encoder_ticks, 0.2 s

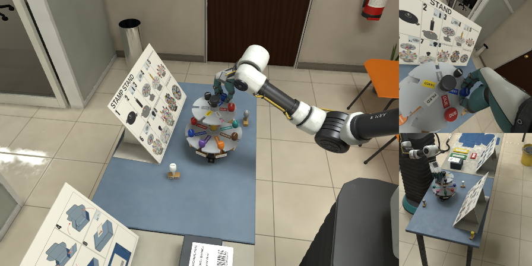R joints 24 26 95 7 -86 29, 531 -435 223, 0 -1 -100, 85 -52 1, 18, tips 16 32 122, 23 65 125, 6 65 124, -10 41 63, -21 40 57. Torso joints 445. Base. Camera 291 373 888, 27 -65 -71, -93 -37 -1
2327,2345,3124,2127,1066,2379,18,16,32,122,23,65,125,6,65,124,-10,41,63,-21,40,57,445,0,0,2048

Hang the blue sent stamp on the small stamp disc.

2353,2349,3138,2144,1026,2370,37,14,20,125,23,72,126,7,72,126,-10,40,66,-21,40,60,445,0,0,2048
